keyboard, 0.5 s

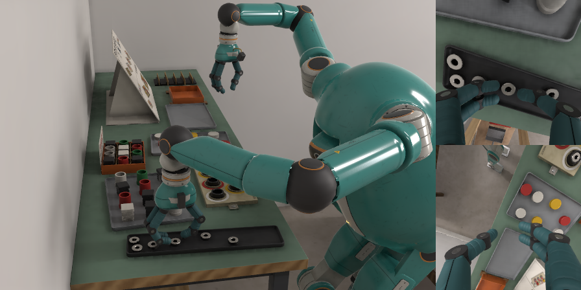R 37 478 1579, -1 100 -1, -78 -2 -62, 35, tips 0 -27 146, 12 25 146, -12 25 146. L -85 637 927, -3 100 -3, 91 4 40, 26, tips 0 22 129, 12 -21 131, -12 -21 130. Base. Camera 651, 1 40 92, 100 -2 0

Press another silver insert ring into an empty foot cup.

L> f9 x16 thumb 0 -4 0 index 0 6 0 middle 0 6 0
